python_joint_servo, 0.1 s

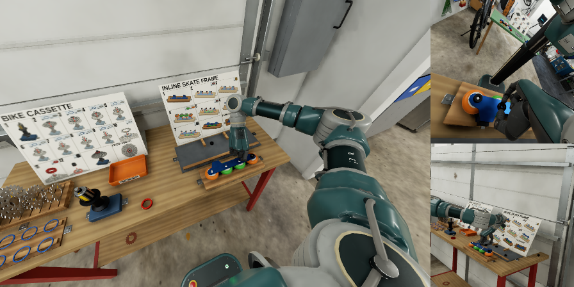R joints 79 57 -89 88 112 -106 -129, 438 -283 70, 1 -1 -100, -95 31 -1, 6, tips 18 31 106, 19 61 108, 6 45 63, -10 43 55, -22 42 51. Torso joints 705. Base. Head -23 48. Camera 126 -35 575, 62 -26 -74, -39 -92 0
arm.servo_j([1.379, 1.003, -1.557, 1.531, 1.952, -1.842, -2.255])
arm.gripper.move(0.006)
arm.move_thumb(0.018, 0.031, 0.106)
arm.move_index(0.019, 0.061, 0.108)
arm.move_middle(0.006, 0.045, 0.063)
arm.move_ring(-0.010, 0.043, 0.055)
arm.move_little(-0.022, 0.042, 0.051)
torso.move(0.705)
base.move(0.000, 0.000, 0.000)
head.move(-0.396, 0.835)

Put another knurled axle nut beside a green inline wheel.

arm.servo_j([1.382, 0.970, -1.580, 1.594, 1.881, -1.900, -2.394])
arm.gripper.move(0.000)
arm.move_thumb(0.018, 0.036, 0.104)
arm.move_index(0.020, 0.053, 0.104)
arm.move_ring(-0.011, 0.043, 0.055)
head.move(-0.394, 0.835)
